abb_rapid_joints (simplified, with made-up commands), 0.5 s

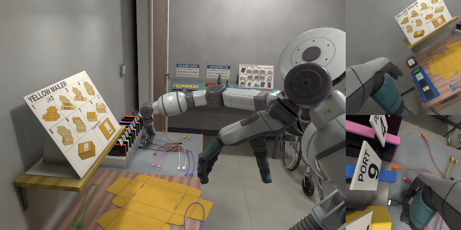R joints 111 48 -102 48 -84 78 -61, 864 -560 19, 22 50 -84, -43 -72 -55, 0, tips 22 52 132, 28 65 136, 9 56 78. L joints 25 82 51 130 92 -101 35, 457 448 479, 0 0 -100, -100 0 0, 119, tips 21 14 152, 30 -130 154, 6 -130 154. Torso joints 421. Base. Camera 566 998 825, 7 -94 -35, -100 -8 2
T_ROB_R: MoveAbsJ [110.9,47.5,-101.5,48.1,-84.1,78.4,-60.8], v10, fine, tool0;
T_ROB_R: g_MoveTo 0.0;
T_ROB_R: Set_thumb [21.9,52.4,132.3];
T_ROB_R: Set_index [27.7,64.8,136.1];
T_ROB_R: Set_middle [8.7,56.4,78.1];
T_ROB_L: MoveAbsJ [24.8,82.5,51.1,130.4,92.0,-101.4,35.3], v10, fine, tool0;
T_ROB_L: g_MoveTo 119.0;
T_ROB_L: Set_thumb [21.4,13.5,151.9];
T_ROB_L: Set_index [29.9,-129.6,153.6];
T_ROB_L: Set_middle [5.8,-130.1,154.5];
Set_torso [420.9];
Set_base [0.0,0.0,0.0];

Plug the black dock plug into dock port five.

T_ROB_R: MoveAbsJ [110.8,47.6,-101.4,48.0,-84.0,78.1,-60.9], v10, fine, tool0;
T_ROB_R: Set_thumb [25.7,60.6,128.2];
T_ROB_R: Set_index [29.8,55.3,129.7];
T_ROB_R: Set_middle [8.7,55.4,82.1];
Set_base [0.1,0.1,0.0];
